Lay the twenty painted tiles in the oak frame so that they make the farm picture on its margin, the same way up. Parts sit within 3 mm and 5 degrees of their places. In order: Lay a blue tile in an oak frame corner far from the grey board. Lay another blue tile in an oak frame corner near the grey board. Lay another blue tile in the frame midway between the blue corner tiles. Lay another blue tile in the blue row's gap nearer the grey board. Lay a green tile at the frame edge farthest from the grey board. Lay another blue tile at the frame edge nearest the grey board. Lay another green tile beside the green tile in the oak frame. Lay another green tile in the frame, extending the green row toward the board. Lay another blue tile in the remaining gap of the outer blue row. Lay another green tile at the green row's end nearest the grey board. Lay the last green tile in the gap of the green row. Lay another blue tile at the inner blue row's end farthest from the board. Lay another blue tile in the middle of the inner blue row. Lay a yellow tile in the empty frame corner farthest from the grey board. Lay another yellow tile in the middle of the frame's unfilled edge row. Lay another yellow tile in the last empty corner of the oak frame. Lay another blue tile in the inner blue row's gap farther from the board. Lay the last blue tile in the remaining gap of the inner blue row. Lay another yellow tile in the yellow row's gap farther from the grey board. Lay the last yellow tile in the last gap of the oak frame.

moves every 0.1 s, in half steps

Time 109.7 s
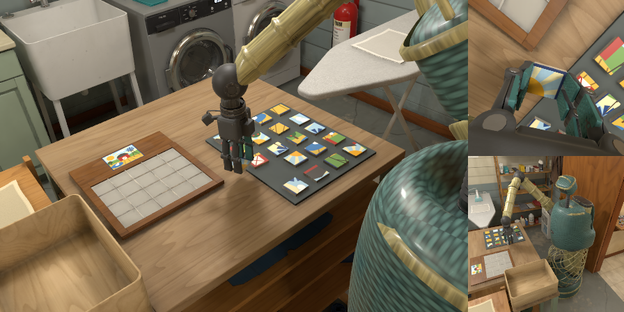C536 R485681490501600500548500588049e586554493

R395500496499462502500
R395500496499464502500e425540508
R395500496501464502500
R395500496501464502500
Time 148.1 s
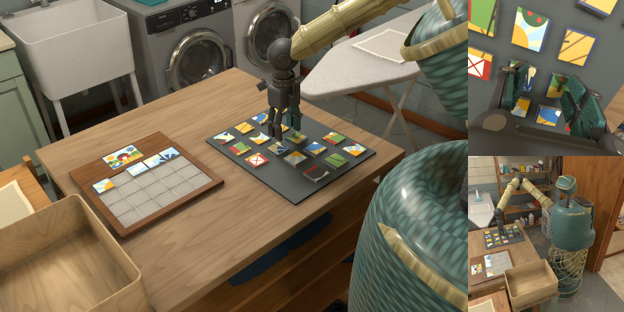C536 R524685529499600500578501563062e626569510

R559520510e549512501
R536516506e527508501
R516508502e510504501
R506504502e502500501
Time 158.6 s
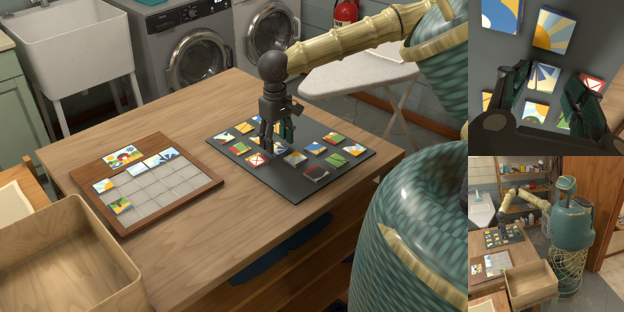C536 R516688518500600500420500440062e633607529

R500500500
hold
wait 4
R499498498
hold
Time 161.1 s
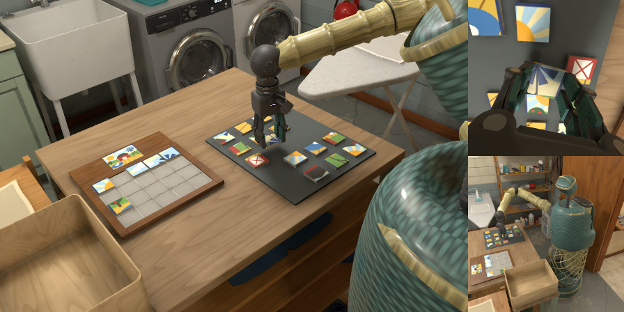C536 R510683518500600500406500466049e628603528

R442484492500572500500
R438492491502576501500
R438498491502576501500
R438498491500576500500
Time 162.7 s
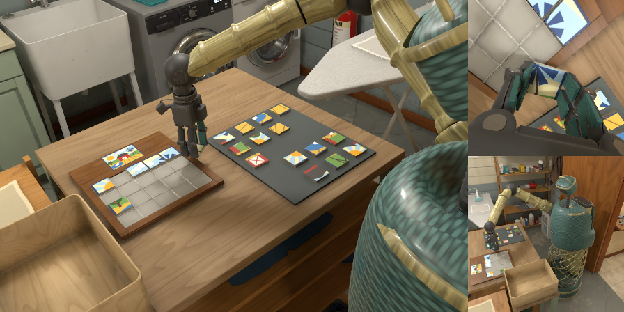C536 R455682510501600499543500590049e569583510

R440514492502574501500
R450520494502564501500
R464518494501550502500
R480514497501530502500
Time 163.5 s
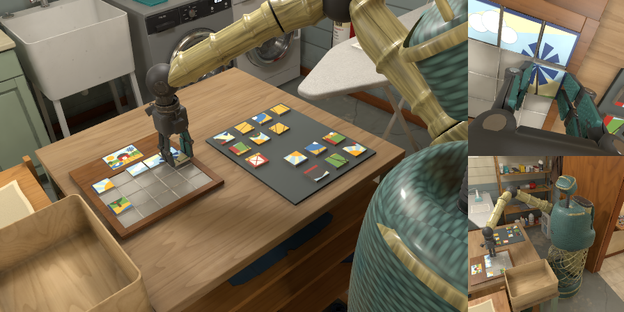C536 R444687509500600500579500561049e555583502

R501498498500500500500
hold
R500504500
R500510500
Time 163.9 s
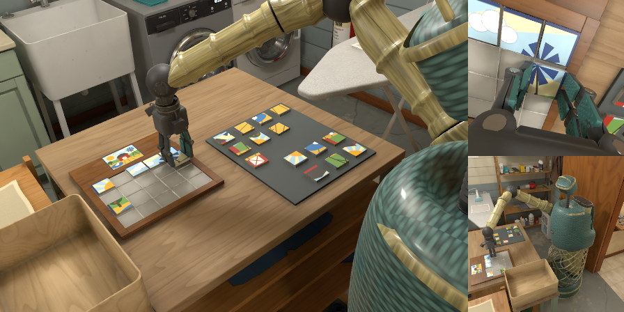C536 R444687509500600500579500561049e555583502

R500512500
R501512498
R501508498
R500506500
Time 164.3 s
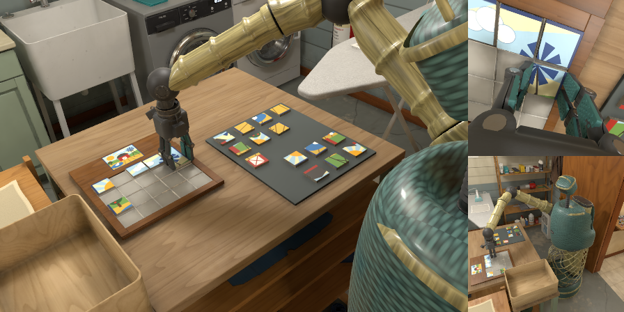C536 R444690509500600500579500561049e554584503

R499504502
hold
hold
hold
R501498498500502500512
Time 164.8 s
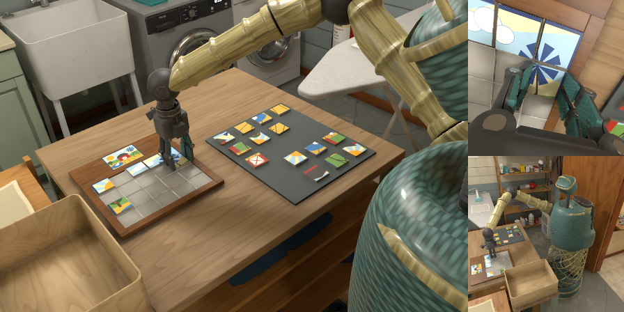C536 R444690509500600500579500561049e554584503

hold
R500500500500500500500
hold
R504492501500502500500
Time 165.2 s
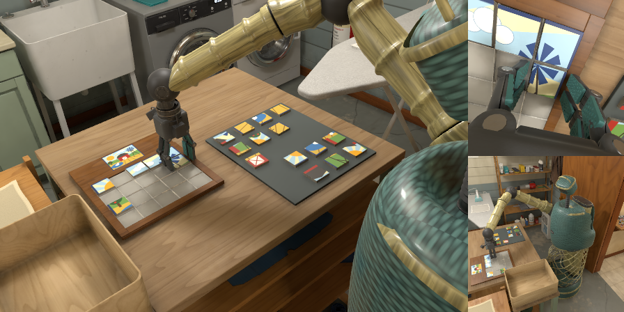C536 R444690509500600500580500561062e554584503

R510476501500504500500
R524468503500510500500
R544470506500520500500
R566476510500528500500
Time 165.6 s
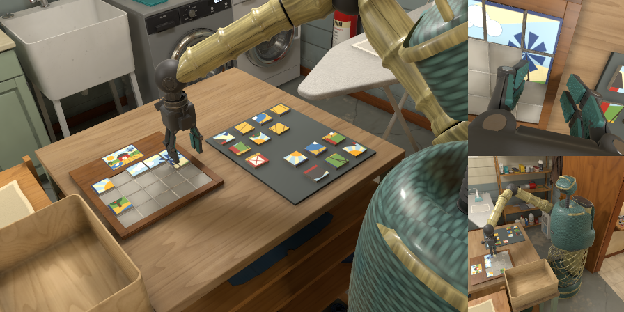C536 R452684510500600500586500551062e560579503

R586484514500534500500
R598490515500536500500
R600496513500538500500
R598498515499538498500
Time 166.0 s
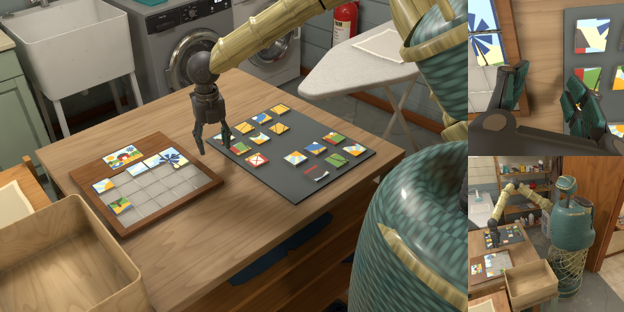C536 R473683513499600500597501525062e577570504

R598498515499538498500e572462493
R600498515501536498500e574462489
R600498515501536498500e574466489
R600500515500538500500e574470489
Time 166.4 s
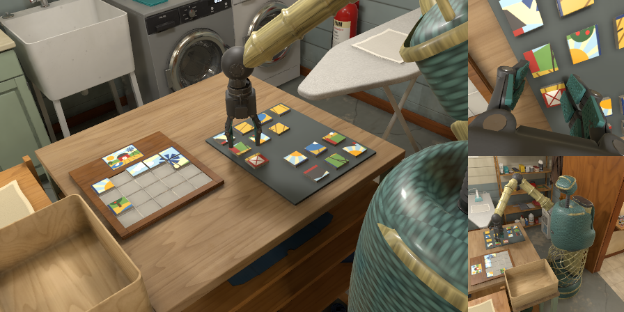C536 R495682517499600500600501497062e594562502

R598500515500538500500e574472488
R598498515499536498500e571474485
R598498515499536498500e570476480
R598498515501538498500e570476478
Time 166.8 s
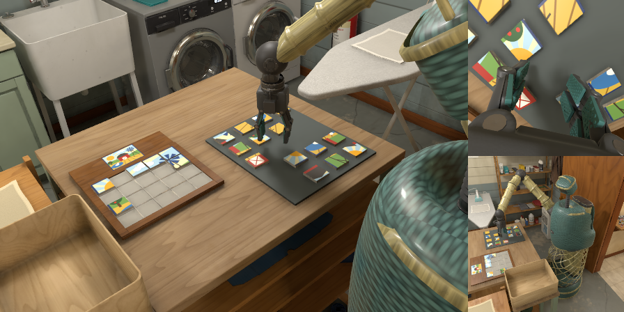C536 R517683520499600500595501469062e611556499

R600498515501538498500
R600498515501538498500
R600500515501538498500
R598504515501536498500
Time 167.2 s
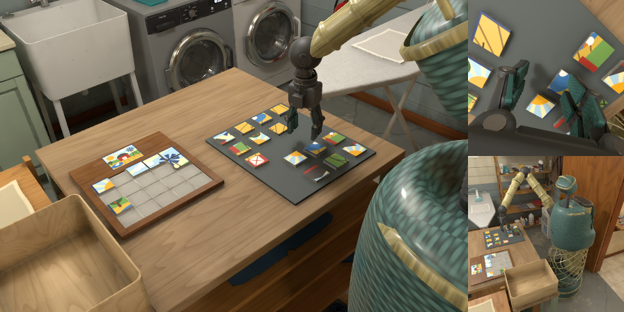C536 R539683523499600500582501443062e627552494

R598512515501536498500
R587518514501534498500
R571520512501528498500
R548516507501520498500
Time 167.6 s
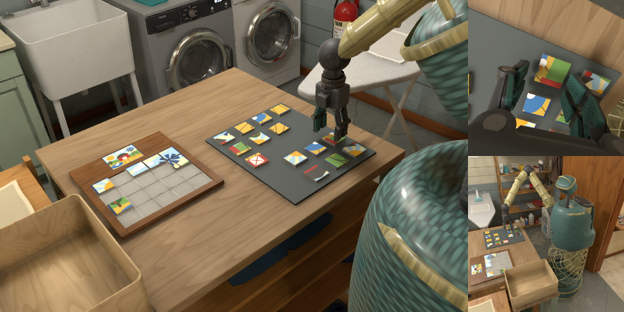C536 R556687526499600500566500425062e639550489

R524512505501510498500
R508506502
R502502501
hold
hold
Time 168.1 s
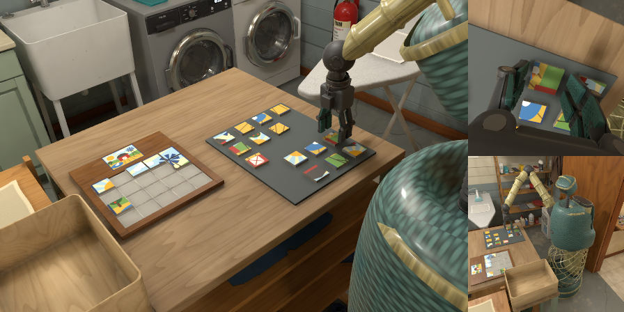C536 R559688526500600500564500424062e640550489

hold
R498508499500502500500
R499518498
R499518498
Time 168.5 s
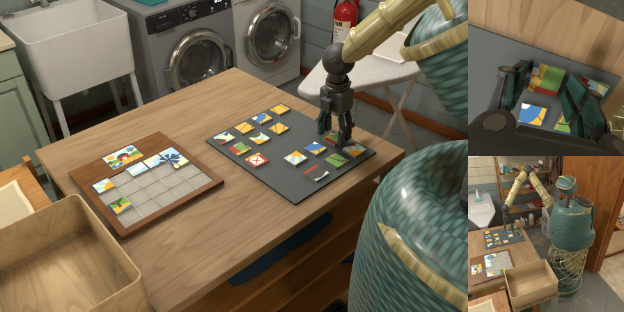C536 R558691526500600500564500423062e639550489

R498512499
R498506499
R498502499500500500485
hold
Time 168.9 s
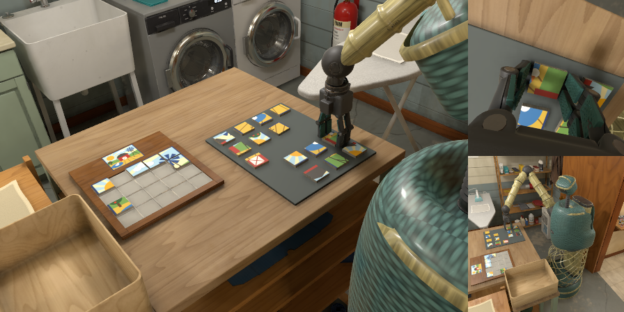C536 R558692526500600500564500423050e637551490

hold
hold
R501496498500498500500
R495480496500494500496
R483462493500488500500
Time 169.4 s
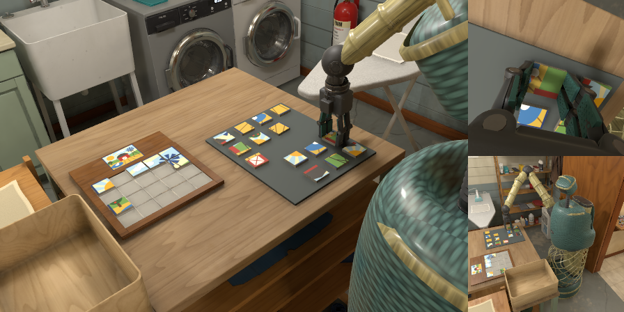C536 R558690526500600500565500424049e638551490

R464456486500474500500
R444462478500460500500
R423476470500448500500
R408486466500440500500
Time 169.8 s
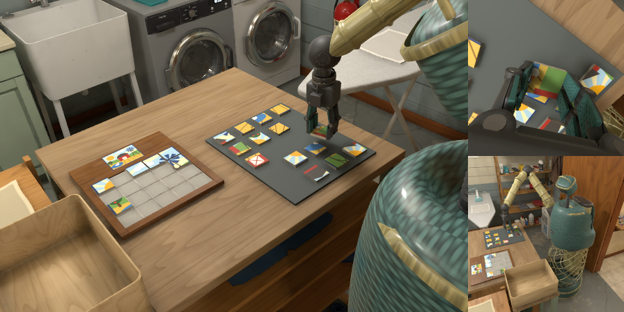C536 R546682522500600500584500446049e636551491

R401494462500436500500
R397498461498436499500
R397500461498436501500
R399500461499436502500
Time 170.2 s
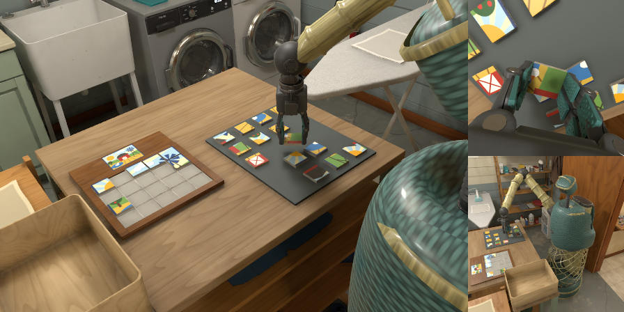C536 R524681513501600500600499492049e621556498

R401500462499436502500
R399500459499436502500
R399502461499436502500
R400500464499436502500
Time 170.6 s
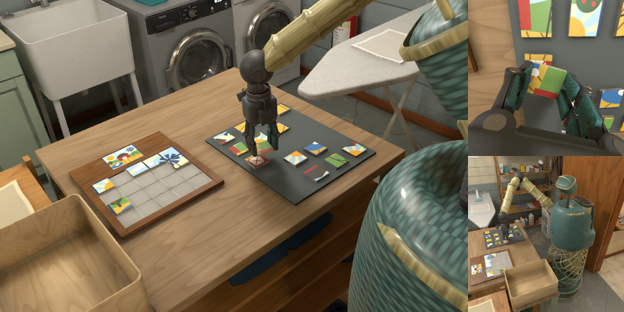C536 R502681505501600500592499540049e604561503

R399500461499436502500
R399500461498436501500e418532510
R401502462498436501500
R401502462499436502500
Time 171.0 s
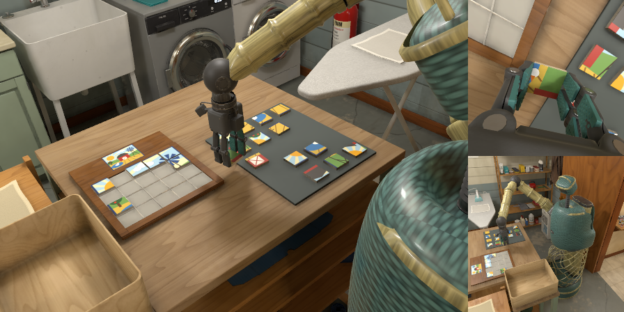C536 R480681496501600500562500579049e586569506

R399500461499436502500
R399500461499436502500
R399500461499436502500
R401502462501436502500
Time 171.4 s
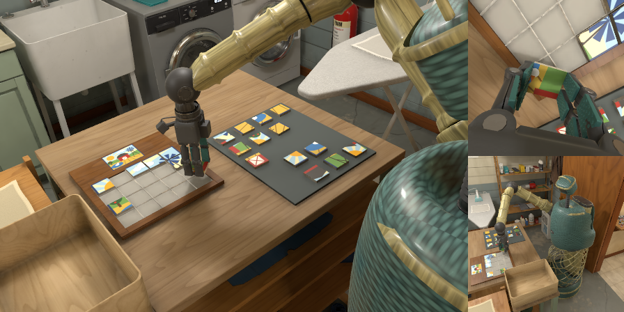C536 R458681488501600499517500599049e567578506

R401502462501436502500
R399502461500436500500
R401508462500438500500
R404516463499440502500
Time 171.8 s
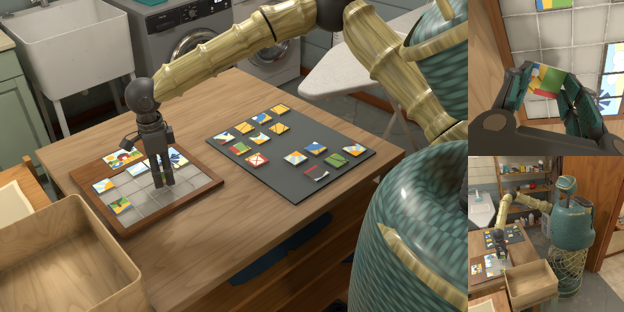C536 R435682479501600500468501595049e547589502

R419520469501448502500e429544472
R440520477501460502500e446534477
R464514486499474502500e468522487
R483508495499488502500
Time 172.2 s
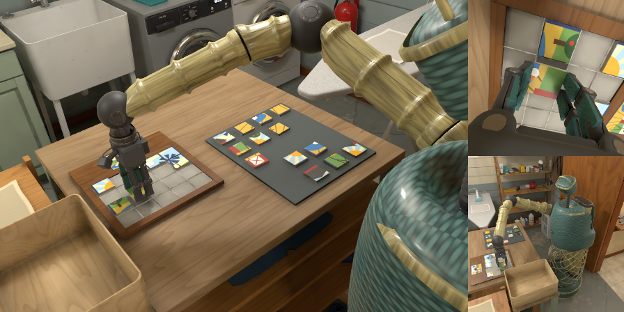C536 R422686474501600500440501580049e535598497

R496502501
hold
R500500500500500500500
R500500500
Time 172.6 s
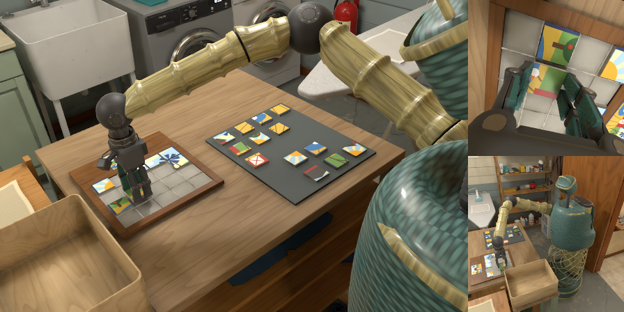C536 R421687474500600500439500579049e535598497

hold
R500506500
R498512501
R498514501
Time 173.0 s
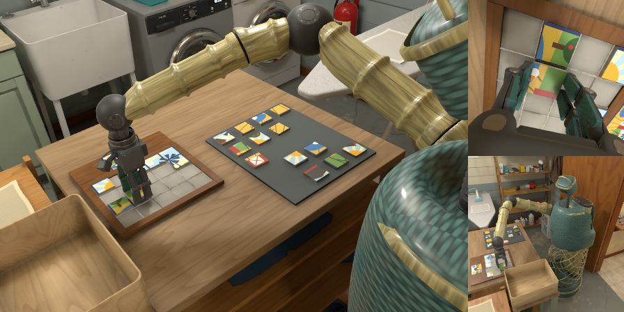C536 R421688474500600500439500579049e534599497

R500512500
R501510498
R501508498
hold
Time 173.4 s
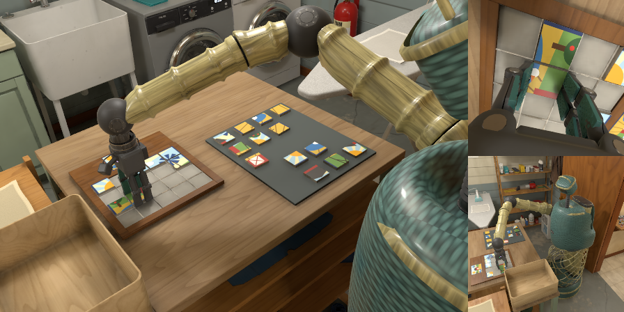C536 R421690474500600500439500579049e534600497

R500500500
hold
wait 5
R501502502500500500512
hold
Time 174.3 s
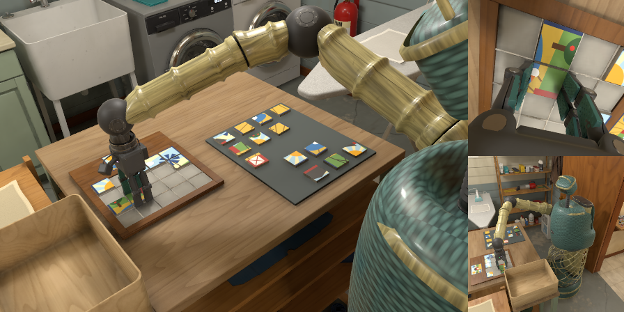C536 R421691474500600500439500579054e534600497

R500500500
hold
R502490499
R510476503
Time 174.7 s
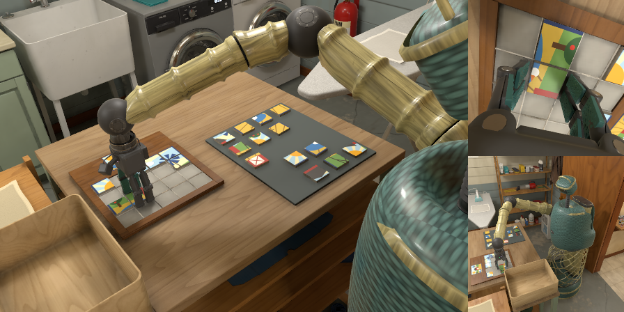C536 R421690474500600500439500579062e534600497

R524468511
R543470518
R566476525500502500500
R584484534
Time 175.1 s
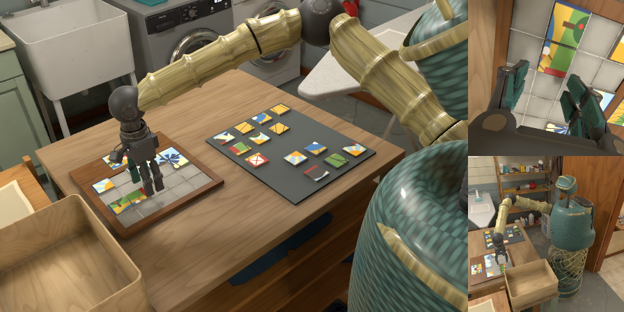C536 R430684478499600500440500580062e544594502

R595490539501502498500
R597496540
R599500538499502498500
R599500540
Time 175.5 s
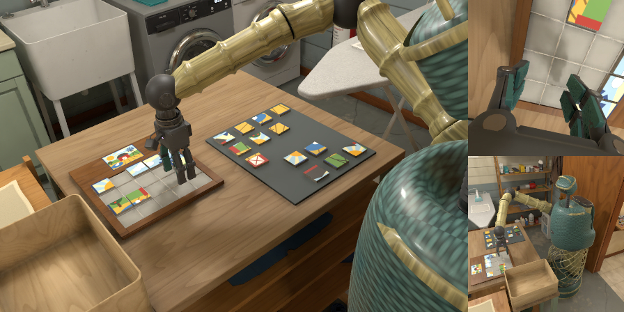C536 R451683486500600500441500581062e563590511

R599500540500502500500
R597500538500504500500e595484524
R597498538
R597498540499502498500
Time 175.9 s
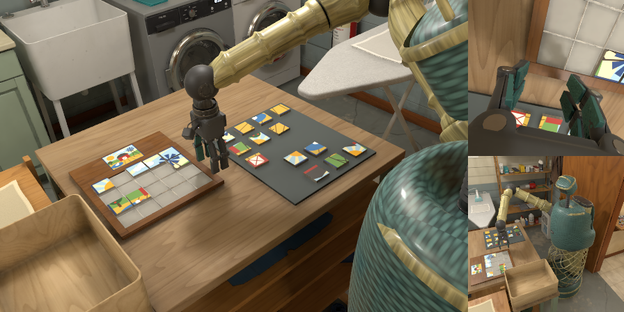C536 R473683495499600500442499582062e585587518

R598506542499502498500
R599514540501502498500
R588518535501502498500
R567520527501502498500
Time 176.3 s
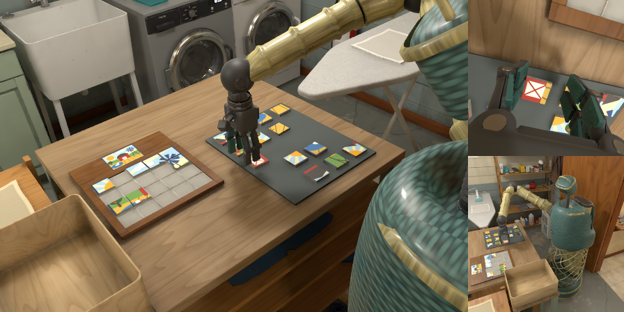C536 R494685503499600500444499583062e606589522

R545518519
R523512508
R510506503
hold
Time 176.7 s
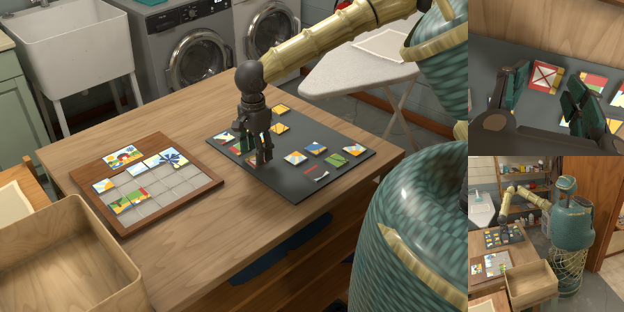C536 R500688506500600500444500583062e612590523

hold
R500500500
hold
R500504500
R500514500
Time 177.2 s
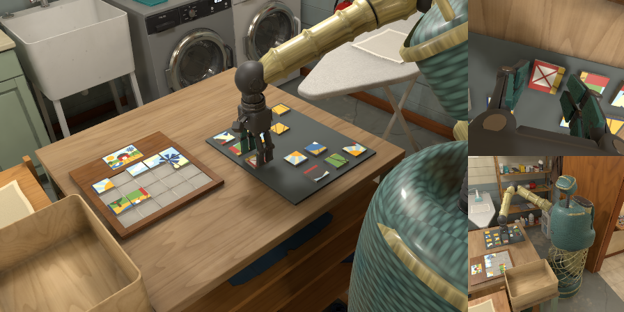C536 R501689506500600500444500583062e612590523

R500518500
R500516500
R500510500
hold
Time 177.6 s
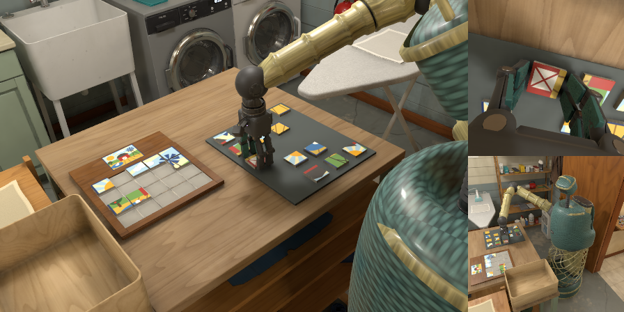C536 R501692507500600500444500583062e611592524

R501500498500500500485
hold
hold
hold
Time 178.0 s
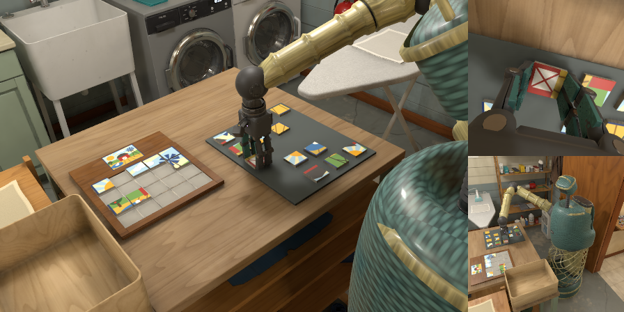C536 R501692506500600500444500583049e611592524

R496490499500504500500
R492470498500510500496
R485458494500522500500
R474458489500540500500
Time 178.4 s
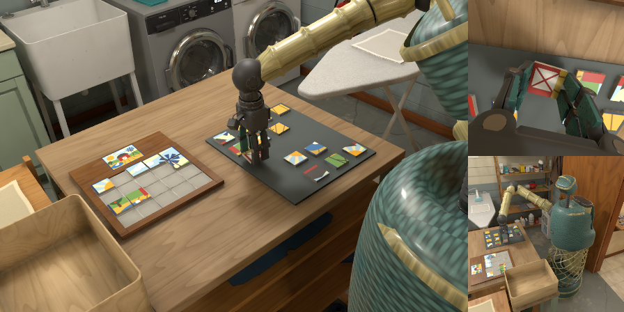C536 R498686505500600500455500590049e611589522

R461468485500556500500
R447480483500566500500
R439488479500572500500
R439496479500574500500
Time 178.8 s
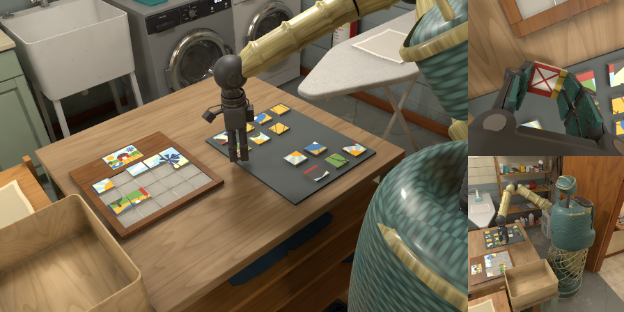C536 R487682502500600500506500600049e599581517

R441500479502576501500
R442500478502576501500
R440498477501576502500
R439498479501576502500
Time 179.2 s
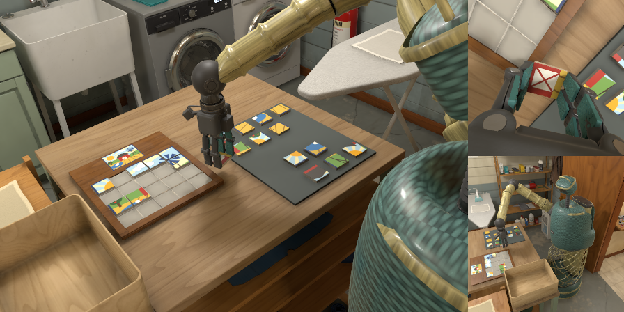C536 R474682497500600500560500580049e584574509

R439500479500574500500
R440500477500576500500
R440500477500576500500
R441498479501574502500
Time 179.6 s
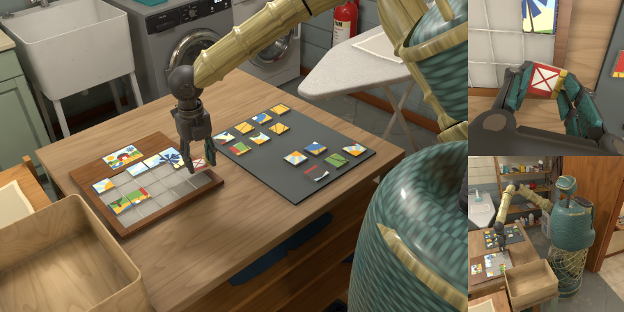C536 R460682492501600500594500535049e568570500

R441498479502576501500
R439498479502576501500
R439500479502574501500
R440500477499574502500
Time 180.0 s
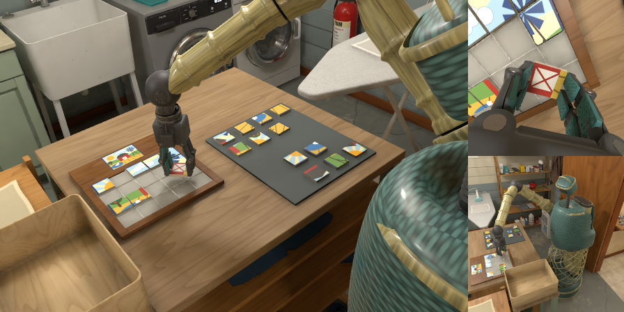C536 R447682488501600500597499478049e554567488

R440504477499576502500e443504459
R439510479502576501500e444516470
R447518481502568501500e454528487
R459520484499556502500e463526490
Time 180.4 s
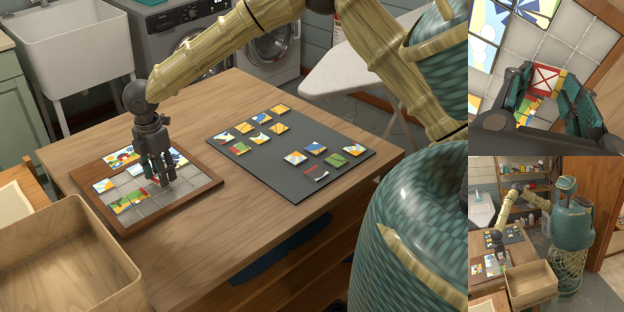C536 R434685483501600500572500431049e541570481

R474516491499540502500e473514486
R485510494500522500500
R493506496
hold
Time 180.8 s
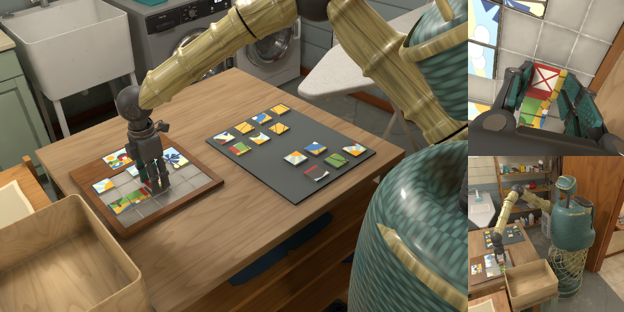C536 R431687482501600500561499421049e537572479

hold
hold
hold
R498504499502502501500
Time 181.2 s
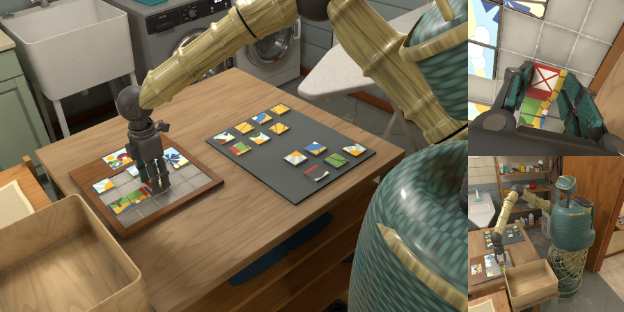C536 R431687482500600500561500421049e537572479

R497510497
R497512497500500500500
R498512499
R500510500
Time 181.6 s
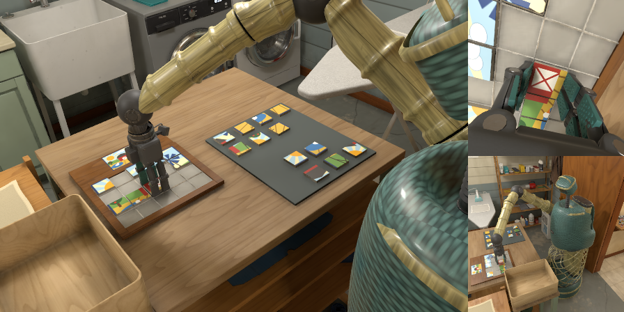C536 R431690482500600500561500421049e536573479

R500508500
hold
hold
hold
